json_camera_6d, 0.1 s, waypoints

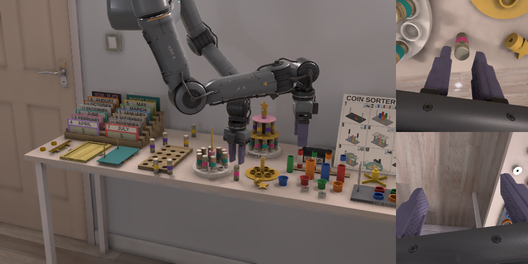R 318 15 1608, 1 95 32, 9 -32 94, 94. L 147 104 1966, 1 95 33, 79 20 -59, 29. Base. Camera 824, -1 -95 -32
{"right": {"position": [0.318, 0.015, 1.608], "rotation": [-0.996, -0.024, 0.089, 0.092, -0.323, 0.942], "gripper": 0.094}, "left": {"position": [0.147, 0.104, 1.966], "rotation": [0.617, -0.262, 0.742, 0.787, 0.196, -0.586], "gripper": 0.029}, "base": [0.000, 0.000, 0.000]}

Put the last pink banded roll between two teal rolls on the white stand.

{"right": {"position": [0.318, 0.015, 1.608], "rotation": [-0.996, -0.024, 0.089, 0.092, -0.323, 0.942], "gripper": 0.094}, "left": {"position": [0.147, 0.124, 1.973], "rotation": [0.616, -0.262, 0.743, 0.788, 0.194, -0.585], "gripper": 0.029}, "base": [0.000, 0.000, -0.001]}
